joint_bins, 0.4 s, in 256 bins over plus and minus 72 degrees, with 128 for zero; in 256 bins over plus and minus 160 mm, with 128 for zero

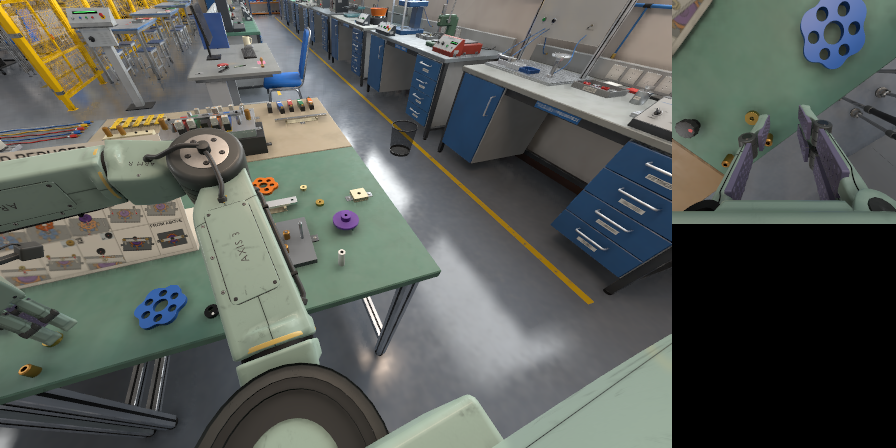R joints 2 108 -87 96 -71 91 140, 576 382 97, 0 -1 -100, -72 -69 0, 36. Torso joints 591. Base. Camera 231 -30 522, 64 -26 -72, -38 -93 0

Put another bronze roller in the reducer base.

109 125 122 115 126 126 129 76 128 128 128 128
